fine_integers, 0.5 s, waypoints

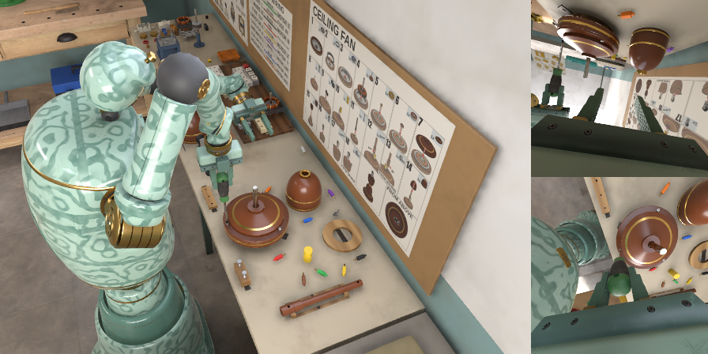R 307 -34 229, 0 -2 -100, 100 -5 0, 31. L 500 178 184, 10 -95 -30, 99 10 0, 55. Base. Camera 104 -901 1103, 25 67 -70, 93 -36 -1
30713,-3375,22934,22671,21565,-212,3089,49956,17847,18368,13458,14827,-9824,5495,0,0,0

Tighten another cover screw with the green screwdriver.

30797,-3539,23634,19287,24389,-502,2149,49996,17807,18344,13460,14837,-9822,5495,2,11,2
